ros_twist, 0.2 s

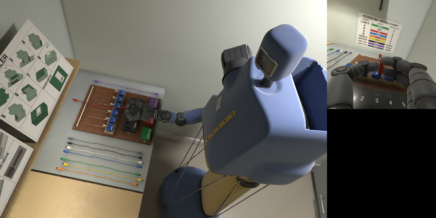R 579 -328 136, 98 -18 -6, -17 -97 19, 5, tips 0 -16 158, 15 8 160, -15 13 160. Base. Camera 493 590 1557, -9 -55 -83, -99 -2 12

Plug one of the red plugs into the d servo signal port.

twist: {linear: {x: 0.076, y: -0.007, z: -0.064}, angular: {x: 0.00, y: 0.00, z: 0.00}}
gripper: {position: 0.000}
thumb: {thumb_x: 0.000, thumb_y: 0.000, thumb_z: 0.000}
index: {index_x: 0.000, index_y: 0.000, index_z: 0.000}
middle: {middle_x: 0.000, middle_y: 0.000, middle_z: 0.000}
cmd_vel: {linear: {x: 0.000, y: 0.000}, angular: {z: 0.00}}
